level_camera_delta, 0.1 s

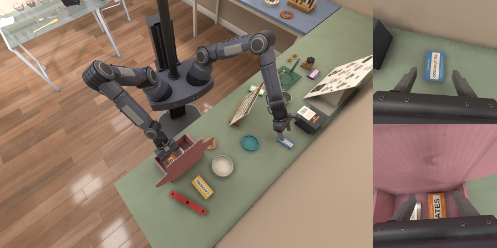R -104 896 250, 39 80 -46, -76 0 -65, 78. L 524 952 421, 43 81 -40, -67 0 -74, 72. Base. Camera 1028, -5 88 47, 100 5 0

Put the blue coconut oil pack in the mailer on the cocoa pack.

R500500500 L514520488500500500500 B500500500
